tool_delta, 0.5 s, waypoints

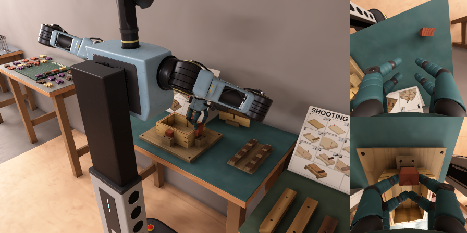R 73 668 1116, -14 99 -6, -64 -14 -76, 29, tips 19 -22 130, 19 23 131, -19 5 125, -19 -6 125. L -346 632 1418, 0 100 0, -50 0 87, 26, tips 19 21 131, 19 -21 131, -19 -21 131, -19 21 131. Base. Camera 781, -2 49 87, 100 4 0

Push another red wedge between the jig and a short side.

R501495507499501500485t500521492i500467483m500487493r500512493 L500500500500500500501t500501500i500500500m500500500r500500500 B500500500
